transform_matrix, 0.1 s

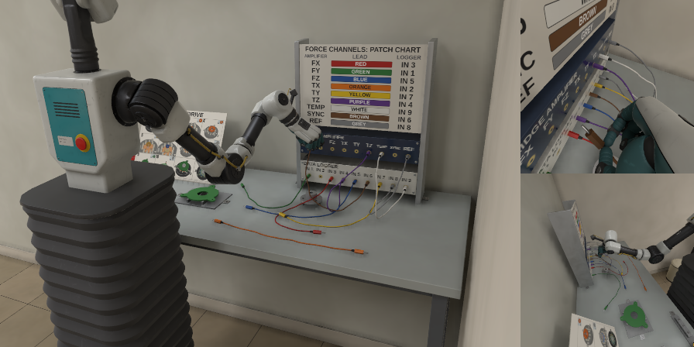R 578 -409 200, 40 6 -91, -3 -100 -8, 0, tips 18 36 106, 19 52 108, 7 45 65, -10 42 58, -22 41 52. Base. Camera -933 -920 736, 84 40 -36, 41 -91 -5
matrix: 0.916 -0.030 0.399 0.578 -0.060 -0.996 0.064 -0.409 0.396 -0.083 -0.915 0.200; gripper: 0.000; thumb: 0.018 0.036 0.106; index: 0.019 0.052 0.108; middle: 0.007 0.045 0.065; ring: -0.010 0.042 0.058; little: -0.022 0.041 0.052
base: 0.000 0.000 0.000

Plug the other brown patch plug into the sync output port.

matrix: 0.916 -0.038 0.400 0.584 -0.068 -0.996 0.061 -0.415 0.396 -0.083 -0.914 0.203; thumb: 0.018 0.039 0.105; index: 0.020 0.049 0.106; middle: 0.007 0.045 0.064; ring: -0.011 0.043 0.058; little: -0.021 0.041 0.052
